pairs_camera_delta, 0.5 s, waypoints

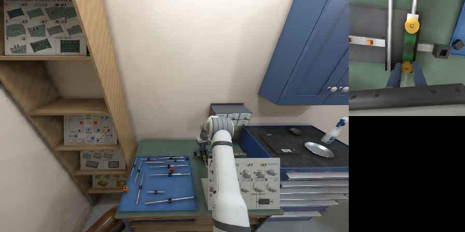R 237 277 987, 0 86 51, -98 11 -18, 22. Base. Camera 1619, 0 -86 -51

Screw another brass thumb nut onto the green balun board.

position x=+0 y=+0 z=+0 rotation rx=+0.0 ry=+6.9 rz=+4.1 grip=+15 | base forward=+0 left=+0 turn_left=+0.0
